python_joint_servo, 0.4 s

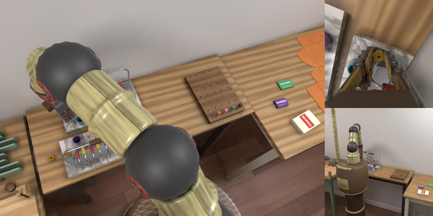R joints -30 40 39 68 -4 30 -87, 603 315 32, 6 -1 -100, 86 51 5, 24. Torso joints 412. Base. Camera 85 142 1005, 40 -22 -89, -30 -95 10
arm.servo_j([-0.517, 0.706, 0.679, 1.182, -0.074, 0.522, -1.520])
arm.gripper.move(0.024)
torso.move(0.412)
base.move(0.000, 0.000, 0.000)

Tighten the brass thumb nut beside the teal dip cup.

arm.servo_j([-0.517, 0.700, 0.693, 1.170, -0.077, 0.529, -0.548])
arm.gripper.move(0.016)
